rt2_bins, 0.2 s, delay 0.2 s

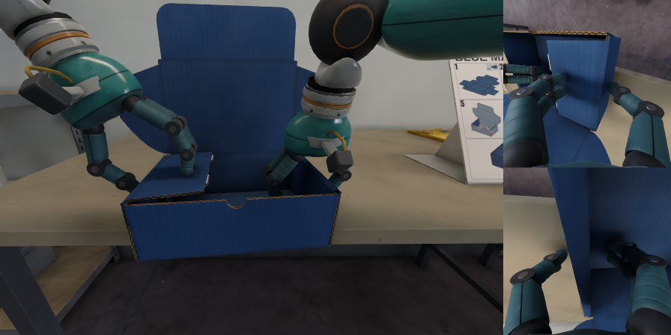R 495 -86 802, 24 4 -97, -12 99 2, 60, tips 0 -39 145, 12 38 146, -12 38 146. L 441 120 863, 6 -45 -89, -8 89 -45, 60, tips 0 39 145, 12 -38 147, -12 -38 147. Base. Head 0 22. Camera 191 -1 974, 93 0 -37, 0 -100 0

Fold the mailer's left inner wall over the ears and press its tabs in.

0 128 128 128 128 128 128 119 128 128 128 128 128 128 128 128 128 128 127 126 135 127 129 143 128 125 128 128 132 129 128 132 127 128 128 128 128 128
